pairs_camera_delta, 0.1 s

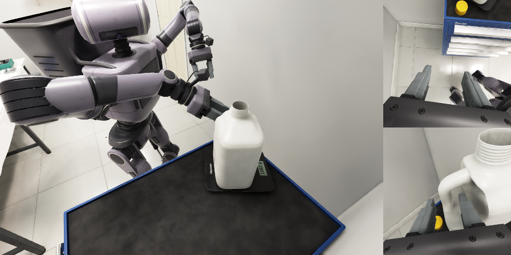R 107 -39 551, 87 42 24, -10 65 -75, 44. L 60 -231 803, 24 93 28, -92 31 -24, 58. Camera 546, -6 -74 -67

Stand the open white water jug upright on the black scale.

R: position x=-29 y=-16 z=-9 rotation rx=+0.0 ry=+0.0 rz=+0.0 | L: position x=+0 y=+0 z=+0
